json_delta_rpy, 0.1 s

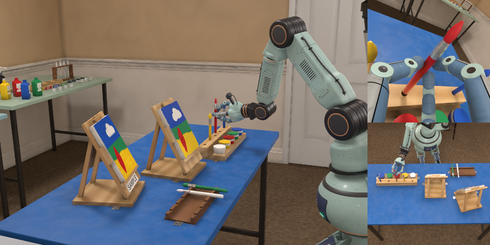R 422 -427 154, 80 -56 -22, -57 -82 0, 13, tips 0 -16 147, 11 7 146, -13 7 145. Base. Camera 340 1470 608, 12 -96 -25, -99 -12 -1

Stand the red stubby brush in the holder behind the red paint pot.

{"arm": {"position": {"x": 1.1, "y": -1.6, "z": -4.3}, "grip": 0.00}}
